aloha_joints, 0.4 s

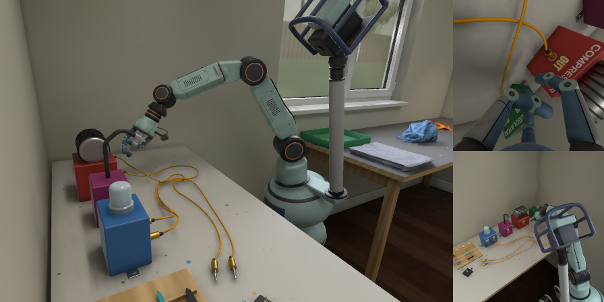R joints 23 14 88 37 38 -54, 629 -159 894, 59 9 -80, 79 13 60, 31, tips 0 29 102, 18 10 146, -18 10 147. Torso joints 49. Base. Camera 833 855 1243, -50 -81 -32, -86 51 4
[0.393, 0.245, 1.532, 0.654, 0.662, -0.947, 0.22, 0.000, 0.029, 0.102, 0.018, 0.010, 0.146, -0.018, 0.010, 0.147, 0.049, 0.000, 0.000, 0.000]

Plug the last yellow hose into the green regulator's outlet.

[0.236, 0.196, 1.613, 0.650, 0.646, -0.998, 0.22, 0.000, 0.029, 0.103, 0.018, 0.010, 0.146, -0.019, 0.010, 0.147, 0.049, 0.000, 0.000, 0.000]
